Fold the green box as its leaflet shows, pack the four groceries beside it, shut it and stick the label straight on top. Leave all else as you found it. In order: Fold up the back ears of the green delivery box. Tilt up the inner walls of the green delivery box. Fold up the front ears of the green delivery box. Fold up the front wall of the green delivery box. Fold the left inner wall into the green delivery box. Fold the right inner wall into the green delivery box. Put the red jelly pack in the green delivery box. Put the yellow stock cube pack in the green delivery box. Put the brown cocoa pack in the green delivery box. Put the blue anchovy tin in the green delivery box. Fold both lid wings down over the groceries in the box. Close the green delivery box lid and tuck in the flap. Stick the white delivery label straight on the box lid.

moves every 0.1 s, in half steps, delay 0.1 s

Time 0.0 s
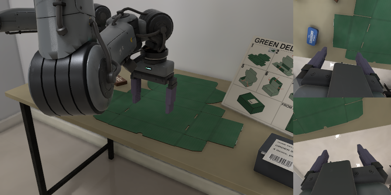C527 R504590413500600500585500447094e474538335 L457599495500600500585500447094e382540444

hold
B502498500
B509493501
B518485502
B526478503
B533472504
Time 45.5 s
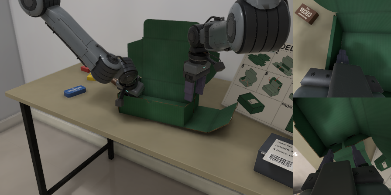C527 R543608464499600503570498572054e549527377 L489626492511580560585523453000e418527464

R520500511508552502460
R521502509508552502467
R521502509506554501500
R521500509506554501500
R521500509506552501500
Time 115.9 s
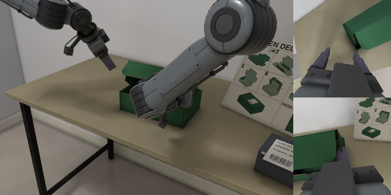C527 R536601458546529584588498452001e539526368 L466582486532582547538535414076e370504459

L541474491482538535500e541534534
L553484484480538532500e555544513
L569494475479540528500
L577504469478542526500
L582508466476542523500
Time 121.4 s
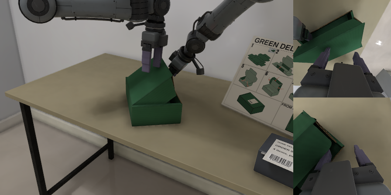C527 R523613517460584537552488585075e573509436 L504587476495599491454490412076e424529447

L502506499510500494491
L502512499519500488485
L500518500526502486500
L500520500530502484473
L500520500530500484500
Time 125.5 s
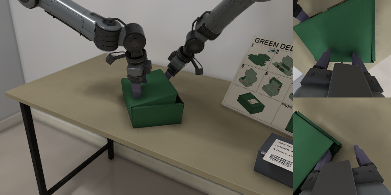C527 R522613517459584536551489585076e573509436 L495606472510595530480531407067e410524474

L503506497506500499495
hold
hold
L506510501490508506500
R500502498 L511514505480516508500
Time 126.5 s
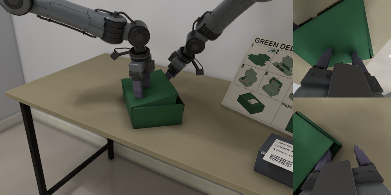C527 R522614516459584535552490585075e573509436 L497607471507599510464512407067e407526457

R506490493
R506482491
R506476491
R505474489
R507472489500500502460
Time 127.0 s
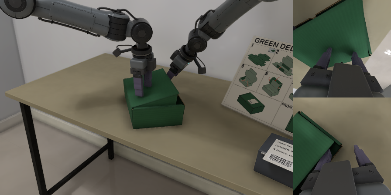C527 R525611515460584536552488585074e577508434 L498606470506600505461507408066e409527452

R511468488500500502460
R515462487497500503460
R511456490490500500500 L497514503
R499454494484500496500
R488460497481502494460
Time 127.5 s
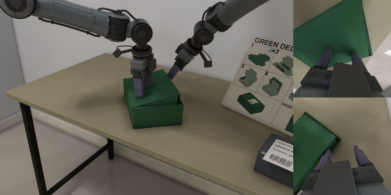C527 R528603512460585534552490585066e585505430 L498607471506600505461507408067e409527452

R482468500479502493460
R484482500487500495463
hold
hold
hold
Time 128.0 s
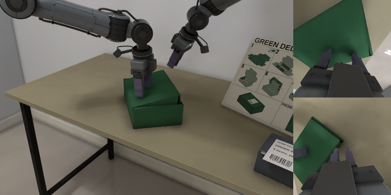C527 R526596511465591523552499585016e584502436 L498607471506600504461507408067e409527452

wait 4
R498500500
hold
hold
R462504485
R428510473
R423516470
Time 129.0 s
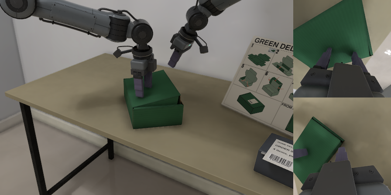C527 R523596510465591523552499585000e583503436 L498607471506600504461506408067e409527452

R443520479e475514500
R468526486e481510504
R493530496 L496502499498498501460
R502520500 L496494499498496500460
L497486495499492498460
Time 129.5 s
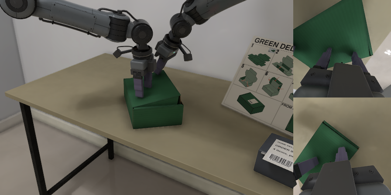C527 R510602505465591523552499585000e577507435 L498607471506600504461506408067e409527451

R500502500 L503488488496482491500
L504496482494474482500
L505500481492472480460
L505502481492472480460
L506502481494472480500
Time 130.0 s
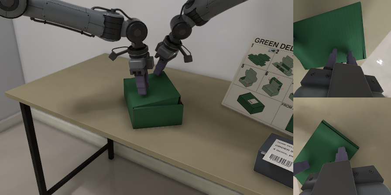C527 R510603505465591523552499585000e577507435 L499605467517599501479505402027e406525442

L504502482494472480500
L504502484492470480500
L504504482494472480500
L505508489497484487500
L503510497497494495500
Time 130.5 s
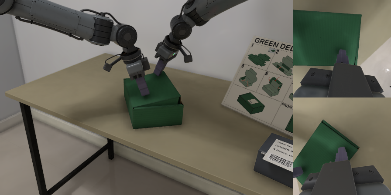C527 R510603505465591523552499585000e577507435 L500606462535594502507500400000e403521429

hold
L500502498500498500500
hold
hold
hold
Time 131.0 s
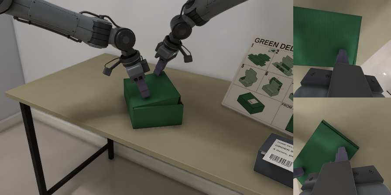C527 R510603505465591523552499585000e577507435 L501607462537593503511498401000e403521428

R500506500 L500502500
R502508500
R500510500 L500504500
R500512500 L500504500
R500512500 L500504500
R500512500 L500504500
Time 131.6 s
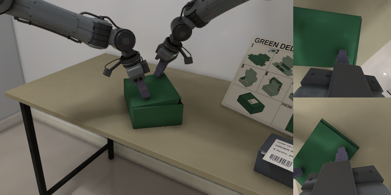C527 R511605505465591523552499585000e576508435 L501608462537593503511498401000e403521428

R500514500 L500504500
R500512500 L500504500
R500512500 L500504500
R500512500 L500504500
R498512500 L500504500
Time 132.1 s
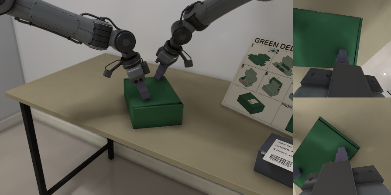C527 R511608505465591523552499585000e574508436 L501609462537593503511498401000e404522429

R498512500 L500504500
R498512500 L500504500
R498512500 L500504500
R498512500 L500504500
R498514500 L500506500
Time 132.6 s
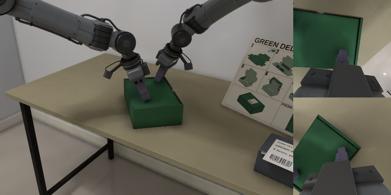C527 R511610505465591523552499585000e573509436 L501610462537593503511498401000e404522429

R498516500
hold
R498500500 L498500500
hold
hold
L500500500
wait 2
R500504500500502502500 L500504498500502498500
R500506500497502503500 L500508498
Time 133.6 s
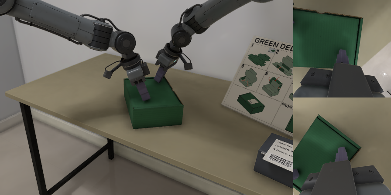C527 R511610505465591523552499585000e573509436 L501610462537593503511498401000e404522429

R510508494 L491508502
R521508488 L480508508
R534508477 L463508516
R540508470 L458508523
R539508466 L458508529
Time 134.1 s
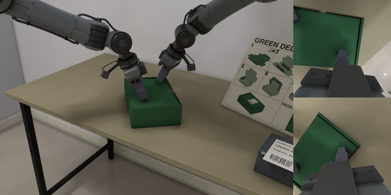C527 R514610504463590523553500585000e576509434 L498610463539592502510498400000e401521429

R537508463 L463508535
R534506461 L466508539
R528506457 L470508542
R525506454 L477508546
R521506454 L481508547
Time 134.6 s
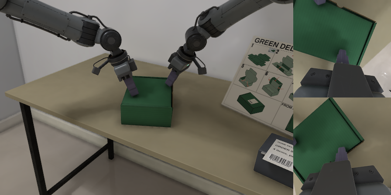C527 R523610495463590523553500585000e584508425 L490610472539592502510498400000e398520431

R515506452 L487508548
R509506451 L490508545
R505504450 L495508548
R501504451e519494472 L499508549
R497504452 L505508548
